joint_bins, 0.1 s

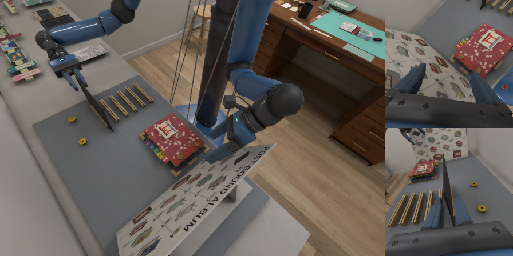R joints 15 26 59 68 -101 79, 566 -134 122, 0 94 -35, 100 0 0, 25. L joints 53 1 123 44 -111 88, 401 407 195, 56 -33 -76, -77 -56 -32, 94. Torso joints 717. Base. Camera 654 538 670, -43 -37 -82, -73 68 8

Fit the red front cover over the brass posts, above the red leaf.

128 128 128 128 128 128 66 128 128 128 128 128 128 255 128 128 128 128
